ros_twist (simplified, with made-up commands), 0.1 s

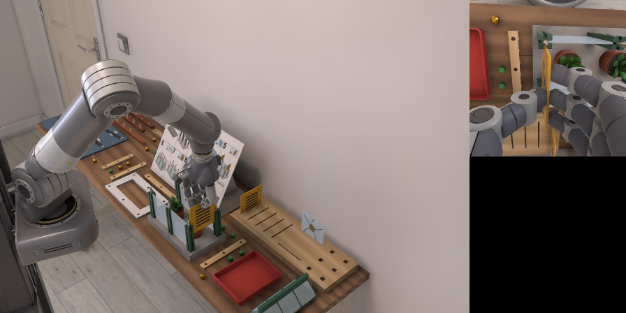R 484 42 1025, -4 8 -100, -32 94 9, 0, tips 0 -11 175, 30 9 178, 0 10 178, -30 10 177. Camera 189 -1141 2026, 27 78 -57, 94 -34 -2

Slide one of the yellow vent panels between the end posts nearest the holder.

twist: {linear: {x: 0.003, y: -0.001, z: -0.157}, angular: {x: 0.00, y: 0.00, z: 0.00}}
gripper: {position: 0.001}
thumb: {thumb_x: 0.000, thumb_y: 0.000, thumb_z: 0.000}
index: {index_x: 0.000, index_y: 0.000, index_z: 0.000}
middle: {middle_x: 0.000, middle_y: 0.000, middle_z: 0.000}
ring: {ring_x: 0.000, ring_y: 0.000, ring_z: 0.000}
